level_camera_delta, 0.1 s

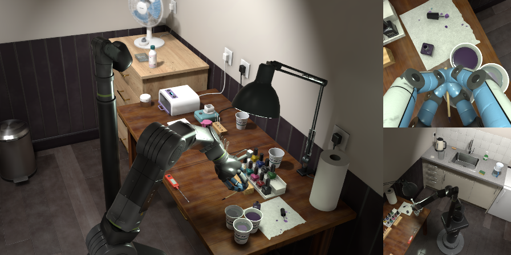R 229 996 1195, 58 82 2, -56 42 -71, 0, tips 0 -7 146, 6 -1 146, 0 7 146, -7 0 147. Camera 1171, 2 53 85, 100 -4 0

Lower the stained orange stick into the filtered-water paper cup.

R545485477500498470500t500521486i471501478m500470478r531500478
